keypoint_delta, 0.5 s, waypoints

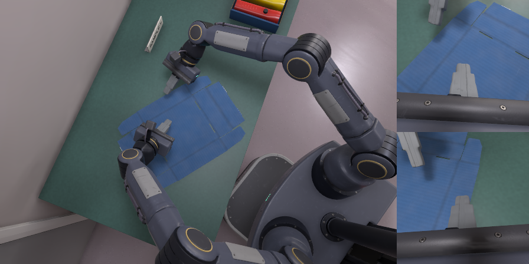R -112 917 322, -53 64 -56, -76 -6 64, 0. L -111 914 204, 33 68 66, 88 2 -47, 0. Base. Camera 972, -1 98 19, 100 1 0

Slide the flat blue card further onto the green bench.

R500500500 L402504517456496526452495516 B500500500
